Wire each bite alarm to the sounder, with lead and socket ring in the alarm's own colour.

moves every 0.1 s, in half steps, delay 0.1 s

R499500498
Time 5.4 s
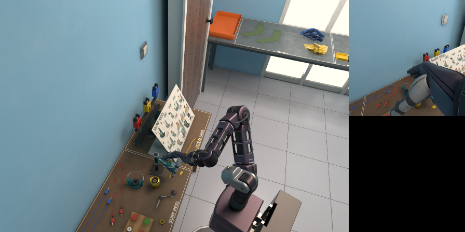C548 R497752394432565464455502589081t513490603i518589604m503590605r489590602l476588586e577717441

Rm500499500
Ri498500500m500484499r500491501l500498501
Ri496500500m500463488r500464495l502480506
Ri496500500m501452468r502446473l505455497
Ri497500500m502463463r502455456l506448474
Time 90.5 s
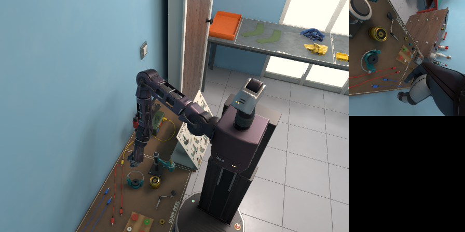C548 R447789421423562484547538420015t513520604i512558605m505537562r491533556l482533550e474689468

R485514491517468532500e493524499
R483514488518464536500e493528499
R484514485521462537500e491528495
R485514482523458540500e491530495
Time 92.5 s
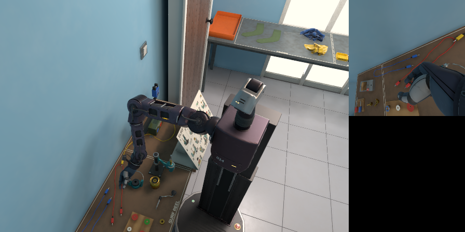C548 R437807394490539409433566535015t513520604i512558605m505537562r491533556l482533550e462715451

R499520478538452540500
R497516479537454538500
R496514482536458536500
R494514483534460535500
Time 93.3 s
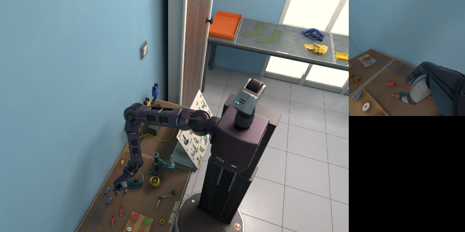C548 R435814389508578438401513504015t513520604i512558605m505537562r491533556l482533550e459718443

R495506494520478519500
R495504494516482515500
R498502495511488510500
R498502496508492507500
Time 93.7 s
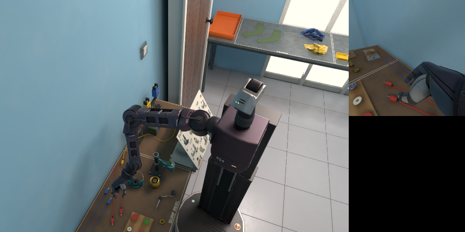C548 R434816388506585448400502491015t513520604i512558605m505537562r491533556l482533550e459719441

R501500497504496505500
hold
hold
R502502499
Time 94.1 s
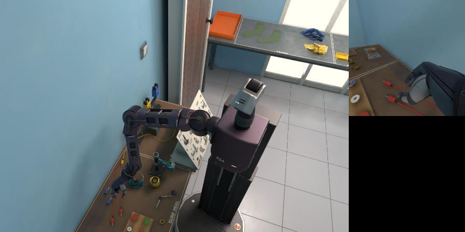C548 R434816388505587450401500490015t513520604i512558605m505537562r491533556l482533550e459719440

R502518499502498499500
R502536499
R502550499
R502554499
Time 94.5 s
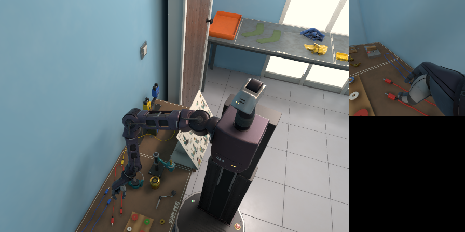C548 R434823388506587451401501489015t513520604i512558605m505537562r491533556l482533550e458723435

R502546499
R502534499
R502522499
hold
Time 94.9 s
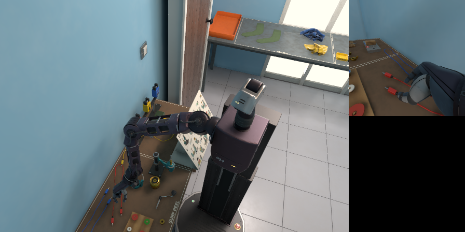C548 R434831388506587451401501489015t513520604i512558605m505537562r491533556l482533550e459730431

R503502501
hold
hold
hold
R504510489
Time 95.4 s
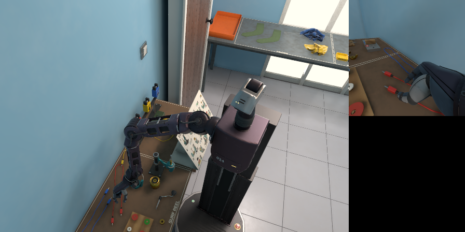C548 R434831388506587451401501489015t513520604i512558605m505537562r491533556l482533550e459730430

R504520480501502502500
R504528474
R505532473
R506532480
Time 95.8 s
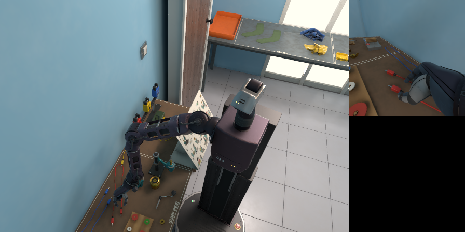C548 R434837383505587451401500489015t513520604i512558605m505537562r491533556l482533550e461736425

R504526485
R503522492
R502518495
hold
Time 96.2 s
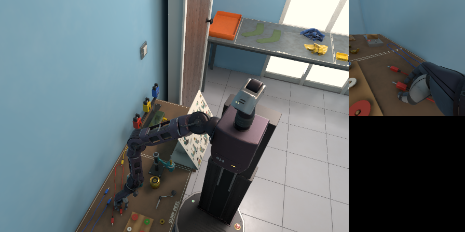C548 R435842381505587451401500489015t513520604i512558605m505537562r491533556l482533550e463741421

R502502499
hold
hold
Rt499504500i500495500
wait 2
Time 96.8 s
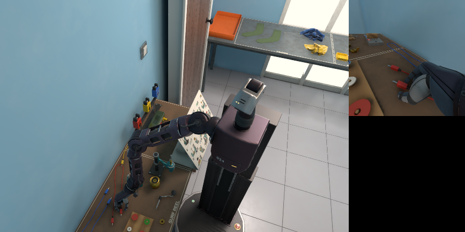C548 R434842381505587451401500490012t513522604i512556606m505537562r491533556l482533550e463741421

Rt500504500i501494500
Rt500504500i501494500
Rt500504500i501494500
Rt499505500i500494500
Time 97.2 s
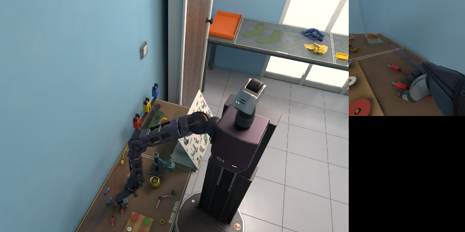C548 R435842381505587451401500490006t514524605i513550606m505537562r491533556l482533550e463741421

Rt499505500i501494500
Rt499506500
Rt499506498i501494498r500500499
Rt500513495i502487494m500500498r500500498l501500498
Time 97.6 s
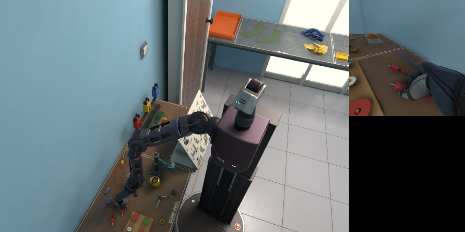C548 R435842381505587451401500490004t514526605i514546606m505537562r491533556l482533550e463741421

Rt501520492i503481491m500500497r500500497
Rt501522492i503481491
Rm500500497r500500497l501500498
Rm500500497
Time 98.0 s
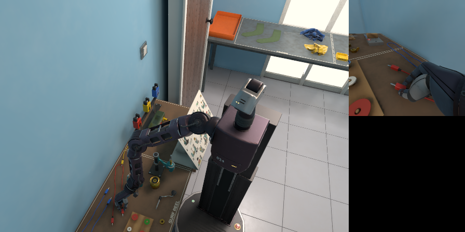C548 R435842381505587451401500490002t514527605i515545606m505537559r491533553l482533548e463741421

Ri502481491r500500498l501500498
Rm500500497r500500498l500500498
R495496498500504500500
R481490498498510501500t502521492m500500498r500500498l500500498
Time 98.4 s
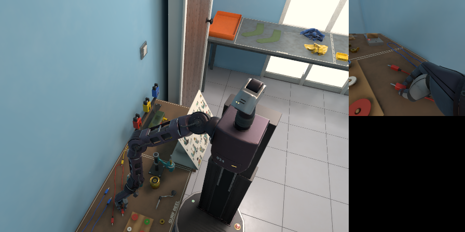C548 R434842381505587451400500491002t513527605i514546605m505537556r492533551l482533546e463741421

R468482497496516502500t502518494i503484493m500500498r500501498l500501498
R460476499495522502500t502512496i502490496m500500498
R453470502493526503500t502510497i502492497r500501498
R449468508493532503500m500501498r500501499l500501499
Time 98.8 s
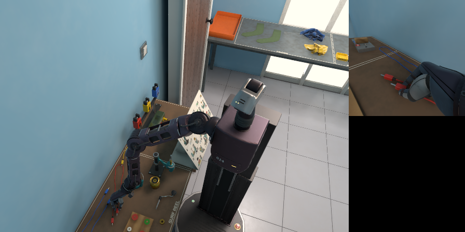C548 R426838381496585448400499505003t514527605i514547606m506537554r492534549l482534544e462739421

R451468514492534502500i501490496m500501499r500501499
R456470520492536502500
R464472527492536502500
R470472531491538500500
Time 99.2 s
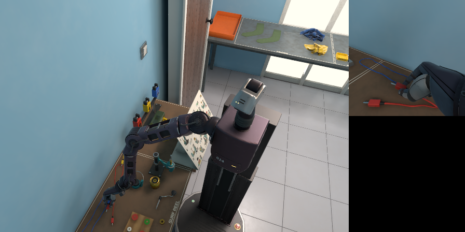C548 R415831385482582446405499530003t514527605i513547606m506538553r492535548l482535543e461736423

R478474534493538499500
R484478536492538497500
R491478537494536496500r500501499
R495478537494536496500
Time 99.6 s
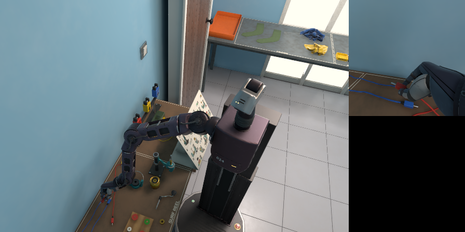C548 R411827393469579448417503555003t514527605i513547606m506538553r492535548l482535543e459732426

R500480539494536496500
R503480540495536494500
R507480539495536494500
R511482534495532494500
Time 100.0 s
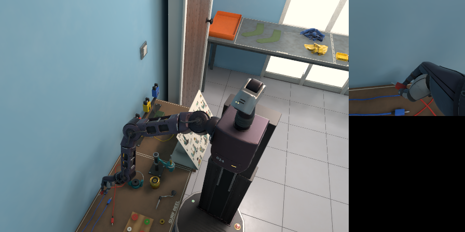C548 R411822401459579454434509575003t514527605i513547606m506538553r492536547l482535543e459728430

R511486530497528493500
R512486525498526495500
R512488521498522495500
R510490517500518496500
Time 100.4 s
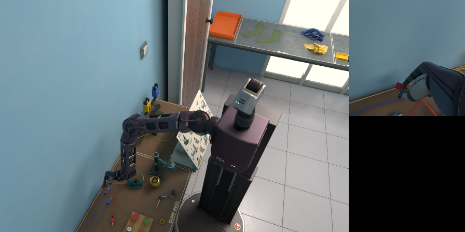C548 R413820407454580460450514585003t514527605i513547606m506538553r492536547l482535543e458725433

R508492512501512497500
hold
R503498501
hold
R502500499500500500500
B497499500
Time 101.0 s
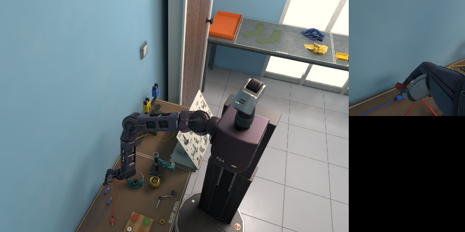C548 R413819409453580463455514588003t514527605i513547606m506538553r492536547l482535543e458724434

B488498500
R503498501t500509497 B476495500
B464492500
B454490500
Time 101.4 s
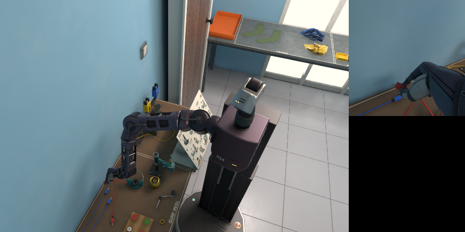C548 R415819415454581463455514588003t514527604i514547605m506538553r492536547l482535543e461724443

B446489499
B440488499
B440487500
B441487500
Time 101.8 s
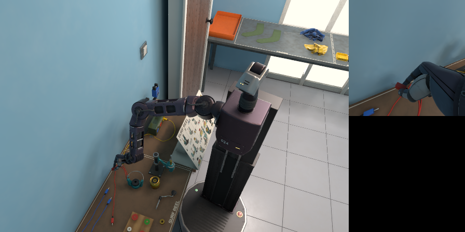C548 R424819439453580463455514588003t514527604i514546605m506538553r492536547l482535543e470724467

B443488500
B449489500
B459491500
B470494500
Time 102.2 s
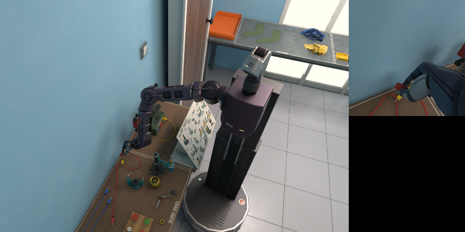C548 R432819462453580463455514588003t514527604i514546605m506538553r492536547l482535543e477724488

B481496500
hold
hold
hold
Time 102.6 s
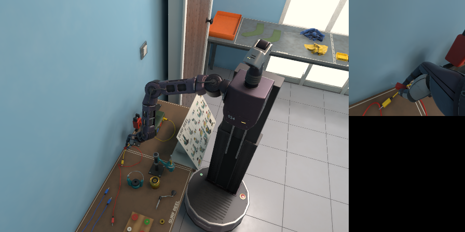C548 R434819468453580463455514588003t514527604i514546605m506538553r492536547l482535543e479724492

hold
hold
hold
hold
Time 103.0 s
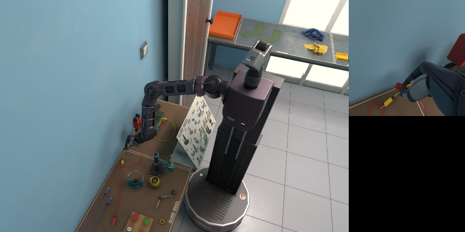C548 R434819467453580463455514588003t514527604i514546605m506538553r492536547l482535543e479724492

hold
R517504503499506498500
R535508510499510494500
R554514522500516491500
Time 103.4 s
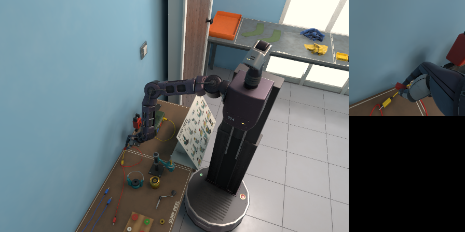C548 R436820468453581464457515589003t514527604i514546605m506538553r492536547l482535543e479724493

R565518527499520489500
R578520537500524485500
R586520544501528482500
R592520548501530482500t500511497i502489496
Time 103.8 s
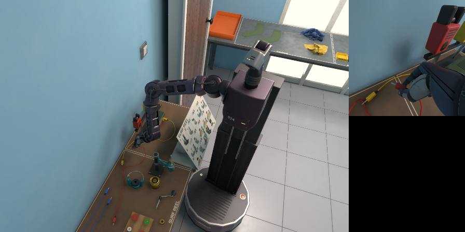C548 R450824475456585471473518594003t514527604i514546605m506538553r492536547l482535543e480725495

R591520551501528482500t500513496i502487495l500501500
R591518555500528480500t500515495i503485494
R590516558502528479500t501517494i503484493
R588516563502528479500t501518494i503482492
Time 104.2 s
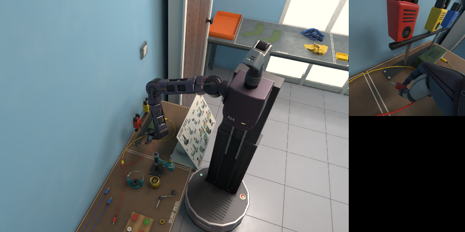C548 R469828486462590479495521598003t514527604i515546606m506538553r492536547l482535543e481725499

R585514566502530481500t502520493i501480491
R577512572504530485500t503518494i501482492
R573512577508530488500t503512496i501488495
R559512581513530494500t503509498i501490497
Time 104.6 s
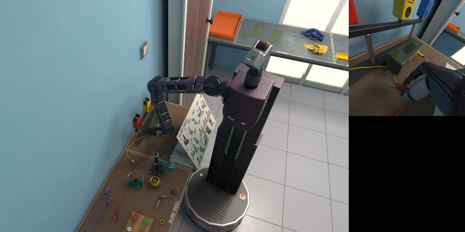C548 R487831501470595489519517597002t513527604i514546606m506538553r492536547l482535543e483726503

R548512581515528500500
R534512570519524507500t501509497
R522508554518518511500i502490496
R512506536519512513500
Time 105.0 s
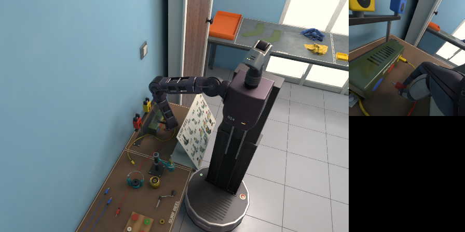C548 R496834519467594507538507592003t515527605i513546606m506538553r492536547l481535543e484730503

R507506525517510512500
R505504515514506511500
R502502510510504508500
R502502505507502506500
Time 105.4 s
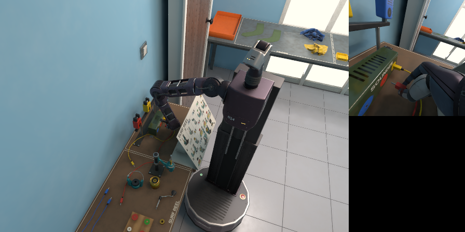C548 R496835523460590517542501591003t515527604i514546606m506538553r492536547l482535543e485735501

hold
R500500500501500502500
hold
hold
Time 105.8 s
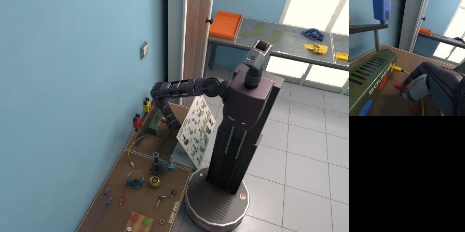C548 R496835524459589519542500591003t515527604i514546606m506538553r492536547l481535543e486736501

Rt499510498
hold
hold
R501498497500496500500
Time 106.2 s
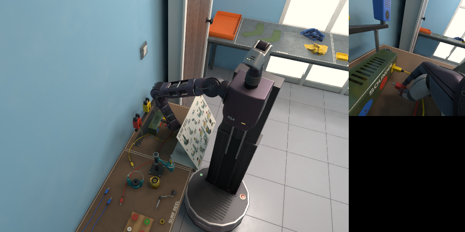C548 R496835524459589519542500591003t514526605i514546606m506538553r492536547l482535543e486736501

R499500498500490500500
R498500501500488500500
R498502501500488500500
R499500498500488500500
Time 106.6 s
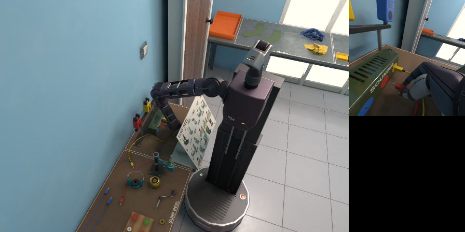C548 R496835524457589516536500593003t514526605i514546606m506538553r492536547l482535543e486736501

R497500499500490500500
R496500500500494500500
R492500502
R490498502
